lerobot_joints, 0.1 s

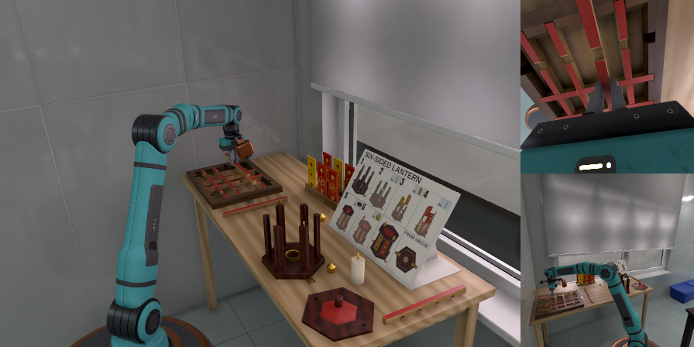R joints -35 21 84 1 74 134, 722 462 75, 1 2 -100, 99 -16 1, 13. Base. Camera -173 -1218 833, 48 78 -40, 84 -54 -6
{"j1.pos": -34.8, "j2.pos": 21.1, "j3.pos": 83.6, "j4.pos": 0.7, "j5.pos": 73.7, "j6.pos": 133.5, "grip.pos": 12, "forward.pos": 0.0, "left.pos": 0.0, "turn_left.pos": 0.0}

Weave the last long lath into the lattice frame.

{"j1.pos": -35.4, "j2.pos": 20.8, "j3.pos": 85.9, "j4.pos": 0.9, "j5.pos": 72.0, "j6.pos": 134.0, "grip.pos": 0, "forward.pos": -0.1, "left.pos": -0.2, "turn_left.pos": 0.0}
